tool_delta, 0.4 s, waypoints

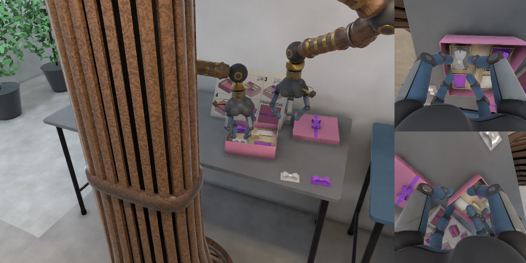R 378 669 1222, 0 100 0, -97 0 26, 53, tips 0 -37 179, 36 0 179, 0 36 179, -36 0 178. L 177 764 1247, 7 100 -6, -51 9 86, 53, tips 0 36 179, 36 0 179, 0 -37 179, -36 0 179. Base. Camera 858, -1 52 86, 100 3 0

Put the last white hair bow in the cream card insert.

R500500500500500500499t500500500i500500500m500500500r500500500 L500498472500500500500t500500500i500500500m500500499r500501500 B500500500
